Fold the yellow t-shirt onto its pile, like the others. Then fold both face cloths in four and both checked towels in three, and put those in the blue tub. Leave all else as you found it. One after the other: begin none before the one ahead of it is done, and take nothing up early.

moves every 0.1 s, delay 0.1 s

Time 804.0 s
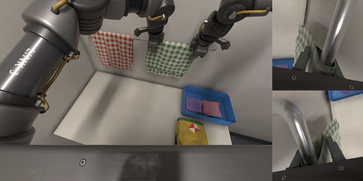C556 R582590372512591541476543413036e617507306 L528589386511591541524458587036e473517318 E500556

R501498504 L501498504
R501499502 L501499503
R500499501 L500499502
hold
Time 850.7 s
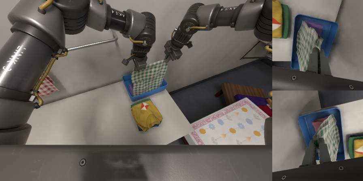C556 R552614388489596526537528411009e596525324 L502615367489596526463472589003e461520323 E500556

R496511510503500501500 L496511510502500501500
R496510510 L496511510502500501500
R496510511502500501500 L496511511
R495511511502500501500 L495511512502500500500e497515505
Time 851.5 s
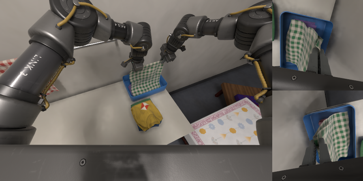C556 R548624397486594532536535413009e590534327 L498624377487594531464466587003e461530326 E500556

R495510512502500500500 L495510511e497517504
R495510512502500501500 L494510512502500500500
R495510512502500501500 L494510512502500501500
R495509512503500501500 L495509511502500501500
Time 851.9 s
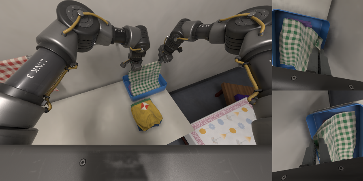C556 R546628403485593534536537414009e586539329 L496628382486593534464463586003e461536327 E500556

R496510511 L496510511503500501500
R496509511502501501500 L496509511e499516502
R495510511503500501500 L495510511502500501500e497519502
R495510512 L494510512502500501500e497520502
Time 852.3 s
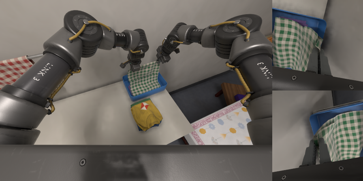C556 R544632408484591537535541416009e581544330 L493632387485592537465460585003e461542328 E500556

R495510512502500501500 L495510512503500501500
R495509512503501501500 L495509512
R495509511 L495509511502500501500
R495508512503500501500 L495509511503500501500e501515500
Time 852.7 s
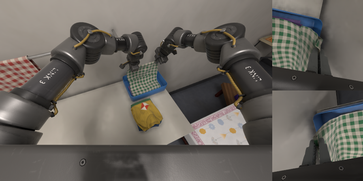C556 R542637413483590540534543417009e576550331 L491637392483590539466457584003e462549328 E500556

R495509512 L495509512
R495509511502500501500 L495508512502500500500
R495507510502500500500 L496507510502500501500
R498505508502500500500 L497505507502500501500
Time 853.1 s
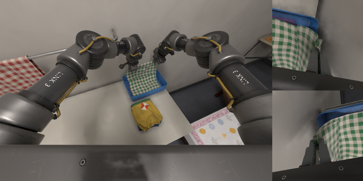C556 R540641418482589543534546418009e569557331 L489641397482589542466454582003e463554327 E500556

R498503505 L498503505e499509499
L499502502
R499500501
hold
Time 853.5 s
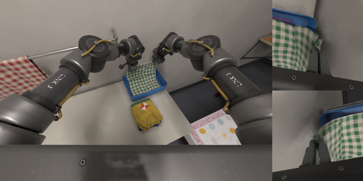C556 R539642419482588543534547419009e567559331 L489642398482589543466454582003e463557327 E500556

hold
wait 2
R500499500 L499499501
R499498501501500500500 L499498502501500500500
R499496503 L499496503
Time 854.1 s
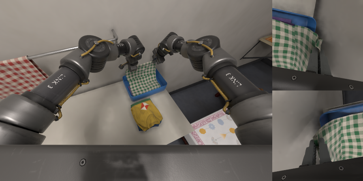C556 R539641419482588544534547419009e567559331 L489642399482588543466453582003e463557327 E500556

R499495504501500501500 L498494503502500501500
R498494504502500501500 L498494504
R498494504 L498494504502499501500
R499493504502500501500 L498493504
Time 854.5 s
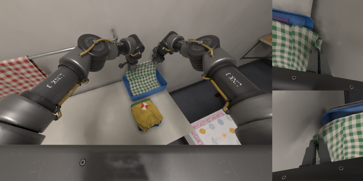C556 R538639421481587545534549420009e566558331 L488639400481587545467451581003e463556327 E500556

R498493504 L498493504502500501500
R498493505502500501500 L498493505
R498494505 L498494504502500501500
R499494504502500500500 L498494504
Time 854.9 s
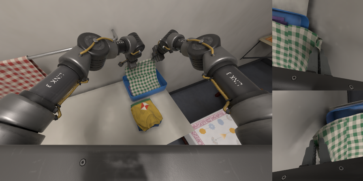C556 R537637423480586547533552421009e566558331 L487636402480586547467449579003e463555327 E500556

R498495503 L498495503501500500500
R499495503501500501500 L498496503501500500500
R499497502 L499497502
hold
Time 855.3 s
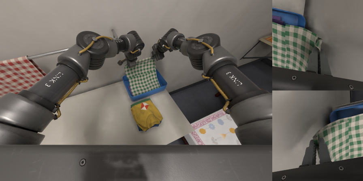C556 R537635424479585549533553422009e565557331 L486635404480585549467447578003e463554327 E500556

L500499500
hold
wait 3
R501498500 L500498500
R501497500 L500497500
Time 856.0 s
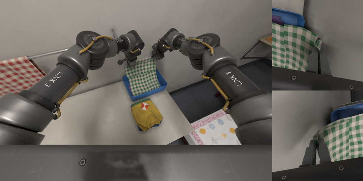C556 R537634425479585549533553422009e565557331 L486634404480585549467447578003e463554327 E500556

R500496500 L500496500
R500495500 L499495499
R500494501500501500500 L499494500
R499494500 L499494500
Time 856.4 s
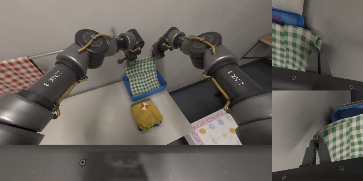C556 R537632425479585549532553422009e566556331 L486632404480585549467447578003e463552327 E500556

R499494500 L500495500
R501494500 L500495500501500500500
R501495501 L500496500
R500496501 L499497500
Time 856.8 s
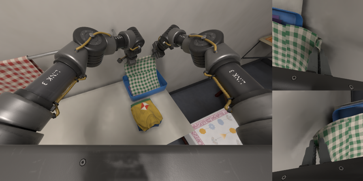C556 R537630425479585549532553422009e566554331 L486630404480585549467447578003e462551328 E500556

hold
L500499500
hold
hold
hold
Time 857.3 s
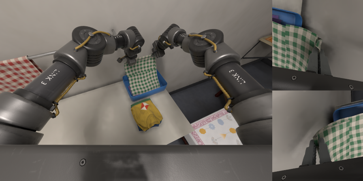C556 R537630425480585549532553422009e566554331 L486630404480585549467447578003e462550328 E500556

R500500499
hold
R500502500 L500502499
R500505500500500499500 L500505499
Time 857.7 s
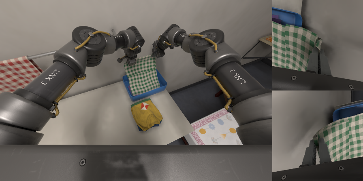C556 R537630425480585549532553422009e566554331 L486630404480585549467447578003e462551328 E500556

R500509500 L499508500499500500500
R500511500 L499511500
R500514499499500500500 L500514499499500500500
R500515499 L500515499499499500500
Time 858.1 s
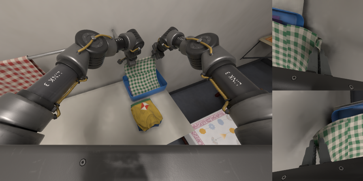C556 R537635425480585548533552421009e563559331 L486635404480585548467448579003e463554327 E500556

R500514499499500499500 L500514499499500500500
R501514499 L501514498499500500500
R501514499499500499500 L500513499499500500500
R501514498 L500514498499500499500
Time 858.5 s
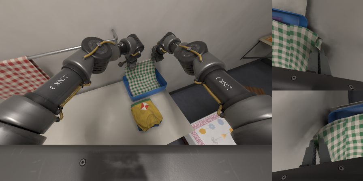C556 R537641424481586547533550420009e557566329 L487641404480586547467449580003e466559326 E500556

R500513497 L501514497499500499500
R501513497499500499500 L502514496498500500500
R503514494498500499500 L503513494498500500500
R503513492e499507498 L503512492
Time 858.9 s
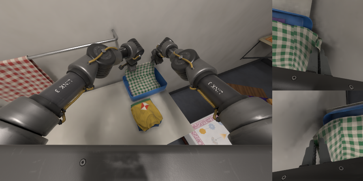C556 R537647423482587545534549420009e554572328 L487647402481587544467452581003e468564324 E500556

R504511491499500500500e505502500 L503512491499500499500
R504511490498500499500e507501500 L503512491498500499500
R504510491498500499500e506501501 L503510491498500499500
R504510491498500499500e504503500 L504510490498500499500
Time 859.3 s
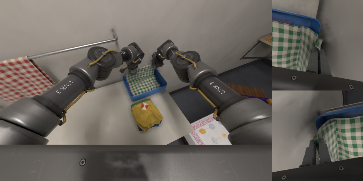C556 R539652419482588543534547419009e556572328 L489652398482589543466454582003e467566324 E500556

R504510490498500499500e501504500 L504510489498500499500
R504510489497500499500 L504510489498500499500
R505509489e505504499 L504509489498500499500
R504509488498500499500e513503500 L504509489498500500500
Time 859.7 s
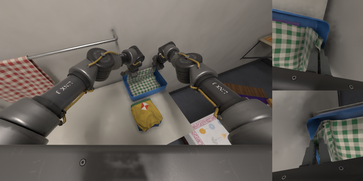C556 R541657415484590541535544417009e558574327 L491657393483590540465457583003e466568325 E500556

R505510487497500499500e523503501 L504508489498500500500
R505508488498500499500e527504501 L505509488497500499500
R506508488498500499500e525504500 L505509488
R505508488498500500500 L505509488498499499500
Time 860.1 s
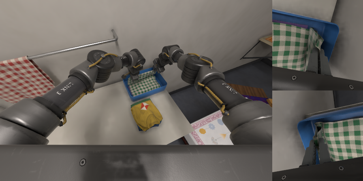C556 R543661410485592538536540416009e568576327 L493661389484592537465460585003e466570324 E500556

R504508488498500500500 L504509488498500499500
R504508488497500499500 L504508489498500499500
R505508488497500499500 L504508489497500499500
R505508489497500499500 L505508488497500499500
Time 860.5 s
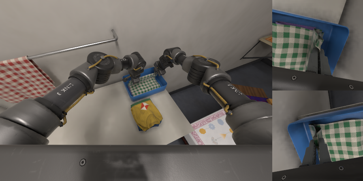C556 R545664404486593534536537414009e574578327 L495664384485593534464463586003e466571324 E500556

R505509489497500499500 L505508488497500499500
R505509488497500499500 L504509488497500499500
R505508488497500499500 L504508488497500499500
R505508488497500499500 L504508488497500499500
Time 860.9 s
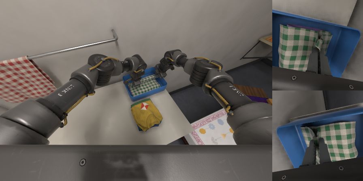C556 R547668400488595530537532413009e577579326 L497668379487595530464467587003e465573323 E500556

R504508488497500498500 L505508488497500498500
R504508489 L505508488497500498500
R504507489498500499500 L504507489497500499500
R505506490497500499500 L504506490497500499500
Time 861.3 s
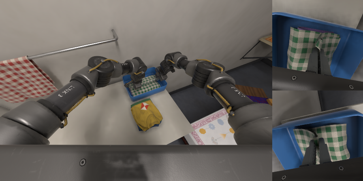C556 R549672395490596527537529412009e581581325 L499672374489596526463472589003e465575323 E500556

R503505492 L503505492
R502504494498500500500 L502504494
R501502497 L501502497499500500500
hold
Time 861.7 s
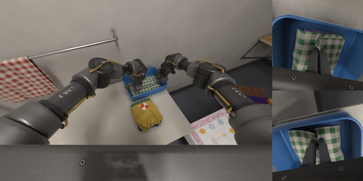C556 R550674392490597524537526411009e581582325 L500673371489597524463474589003e465576322 E500556

hold
hold
R500500499 L500501499
R501501498500500499500 L500502498
R502502497499500499500 L501502496499500499500
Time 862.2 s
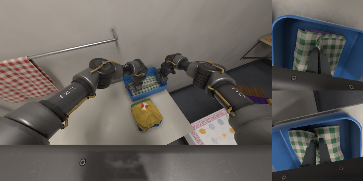C556 R550674392491597524538526411009e581582324 L500674371489597523463474589003e466577322 E500556

R502503496 L502503495
R502504495499500500500 L502504495499500499500
R502504494499500499500 L502505494499500499500
R503504494498500499500 L502504494498500499500
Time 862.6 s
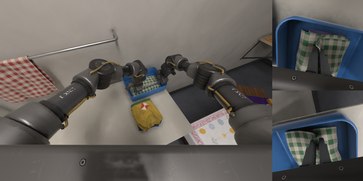C556 R551675390491597522538524411008e582583324 L501676369491597522462476590003e465578322 E500556

R503505494 L502504494
R502504494 L502504494499500500500
R502504495499500499500 L502504495499500500500
R502503496 L502503496499500499500
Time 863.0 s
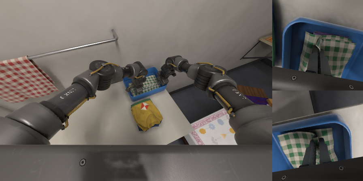C556 R552677387492598520538522410008e582584324 L502677366491598520462478590003e465579321 E500556

R501502497499500500500 L501502497
hold
hold
hold
hold
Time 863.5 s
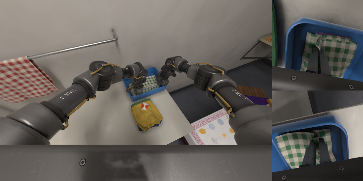C556 R553678387492598519538521410008e582584323 L502678366492598520462479590003e465579322 E500556

R500499499500500500513 L500500499500500500519
R500499498 L500499498
R501498498 L500499497
R501498498 L501499497
R501498498 L501499498
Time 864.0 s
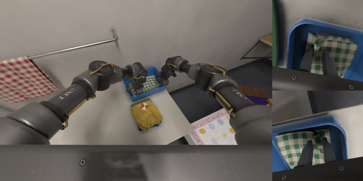C556 R553677386492598519538521410021e584584323 L502678365492598520462479590022e464579322 E500556

R501499498 L501498498
hold
R499500499
hold
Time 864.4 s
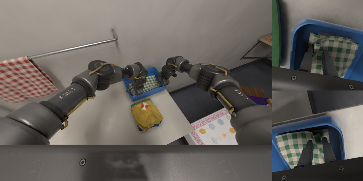C556 R553677386492598519538521410021e585584323 L503677364492598520462479590022e464579322 E500556

hold
L500500500
hold
R500499500 L500499500
R501496499499500499500 L500496499499500500500
R501492498498501499500 L500492499498500500500
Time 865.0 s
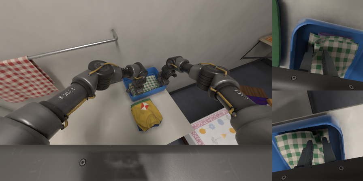C556 R553677385492598519538521410021e585583323 L503677364492598519462479590022e464579322 E500556

R500487498497501499500 L501487499497500499500
R500484498497500499500 L501484499497500499500
R500481499 L500481499
R500480500 L499480500499500500500
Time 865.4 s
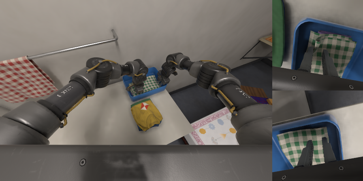C556 R553671385494599516538517409021e586579325 L503671364493599516462483591022e462574324 E500556

R500479501 L499478502
R499478502 L499479502
R499479502 L499479502501500500500
R499479503501500500500 L499479502
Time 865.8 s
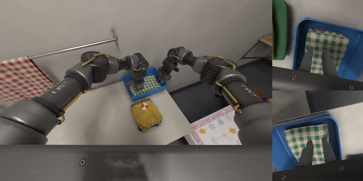C556 R553662385494599516538517409021e588574326 L503662365493599515462483591022e459569326 E500556

R499478503502500501500 L498478503501500501500
R499479502502500501500 L499479502502500501500
R499479502502500501500 L499479502502500501500
R499479503 L499479502502500501500e499483503
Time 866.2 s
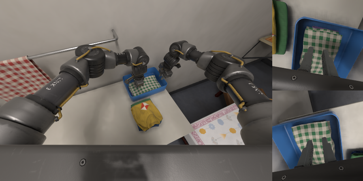C556 R553653386493598518538520410021e592570326 L502653366493598518462480591022e457563328 E500556

R498479503501500501500 L498479503502500501500e500479503
R497478503502500501500 L499479503502500501500e501477502
R499479502502500501500 L499479503e501476501
R500479503502500501500e504495500 L499479503501500501500e502477501
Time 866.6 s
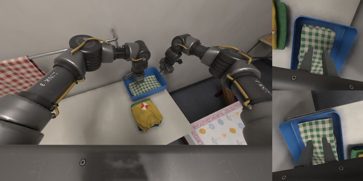C556 R552643388492597521537522410021e594565326 L502643367491597521463477590022e458553328 E500556

R499481503502500501500e505483501 L499481503502500501500e500481500
R498484502e503480502 L499483502e502482501
R499487501501500500500e502486501 L498487502501500500500e500485499
R499491501 L499491501e502488499
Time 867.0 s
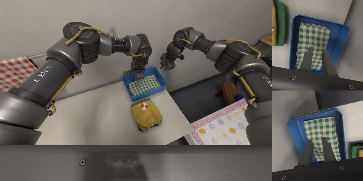C556 R552636389491597523537525411021e596559327 L501636368490597523463475589022e458545329 E500556

R500496501 L499496500e502494500
L500498500500500501500e500500500
L500500501e500501500
L500502499500500500500e500502500
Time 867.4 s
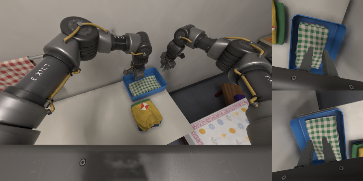C556 R552634389491597524537525411021e595559327 L501634368490597524463474589022e458545329 E500556

Le499498500
hold
L500499500
R500498499500500500503 L500498500500500500503
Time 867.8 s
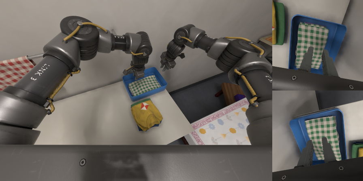C556 R552634389491597524537525411021e596559327 L501634368490597524463474589022e458544328 E500556

R500493495501502500500 L499493498500502500500
R500487490501504500509e512490496 L498487496501504500509
R500479484501505501500e515480496 L496480494501505500500e491480500
R500474479501506501507e516473496 L495474492501506500508e490469498
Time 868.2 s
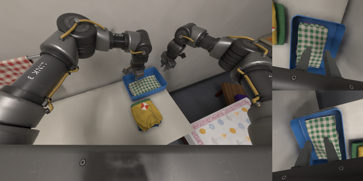C556 R552630386491596525534527410030e600554325 L501630367491596525466474590031e455539328 E500556

R500469476501508500500e515468495 L494469491501508500500e488466497
R499467474501509500508e512465494 L493467490501509501507e487464495
R498467473501509501500e510462493 L493467490501509500500e487466494
R498467473501509501507e507460492 L493467490501509500507e484468493
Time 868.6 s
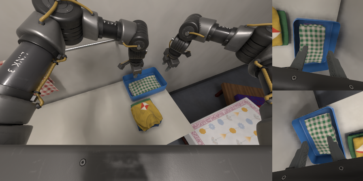C556 R551617376494596529522529407045e606540323 L498617364493596528478471593046e449524327 E500556

R498467473501509500500e502459492 L493467490501509500500
R497467473501509500500e498457491 L494467490501509500500
R496467473501509500500e496455489 L494468490502509501500
R495467473501509500500e492453487 L493468490502509500500
